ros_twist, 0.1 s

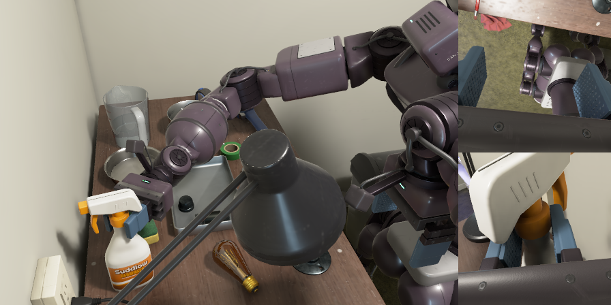R 907 75 157, 58 82 1, 82 -58 0, 32. L 502 265 248, 0 0 -100, 0 -100 0, 94. Camera 827 612 681, -17 -79 -59, -98 21 0

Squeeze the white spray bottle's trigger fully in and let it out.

right_twist: {linear: {x: 0.000, y: 0.000, z: 0.000}, angular: {x: 0.02, y: 0.06, z: 0.00}}
right_gripper: {position: 0.072}
left_twist: {linear: {x: 0.000, y: 0.000, z: 0.000}, angular: {x: 0.00, y: 0.00, z: 0.00}}
left_gripper: {position: 0.094}
